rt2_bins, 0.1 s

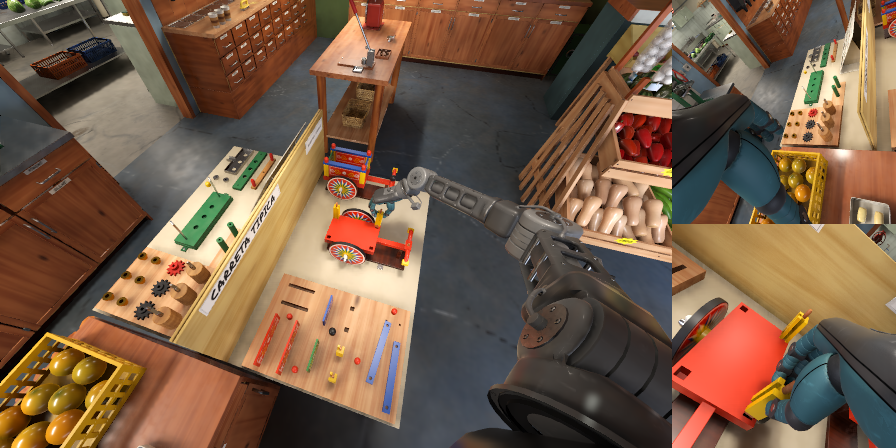R 479 -597 1051, 1 -1 -100, 90 43 0, 16, tips 18 30 124, 24 61 125, 8 60 126, -11 44 56. L 420 401 1541, 0 0 -100, -88 47 0, 96, tips 15 12 123, 21 -106 124, 4 -106 125, -13 -107 122. Base. Head -48 55. Camera 209 -54 1804, 39 -43 -81, -74 -67 0

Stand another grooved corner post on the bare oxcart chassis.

0 128 128 126 127 127 130 252 128 128 128 128 128 128 128 128 128 128 128 128 128 128 128 128 128 128 0 128 128 128 128 128 128 128 128 128 128 128 128 128 128 128 128 128
